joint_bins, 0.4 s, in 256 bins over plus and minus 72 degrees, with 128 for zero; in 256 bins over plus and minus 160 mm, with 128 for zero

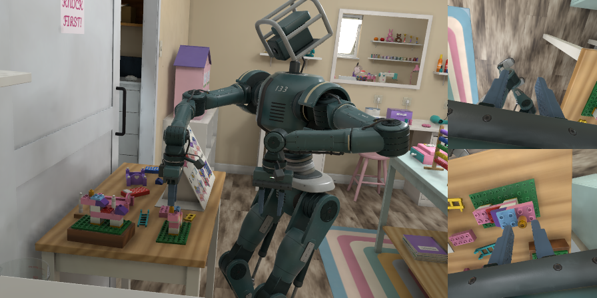R joints 84 -10 -102 50 -88 78 90, 517 84 133, 0 -1 -100, 51 86 0, 28. L joints 69 84 -83 132 -101 82 101, 308 325 168, -1 1 -100, 78 -63 -1, 42. Torso joints 426. Base. Camera 1020 1299 638, -47 -85 -24, -88 47 8

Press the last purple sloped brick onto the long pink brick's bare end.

144 134 137 138 136 142 131 66 136 124 138 120 140 141 67 97 128 128 128 128
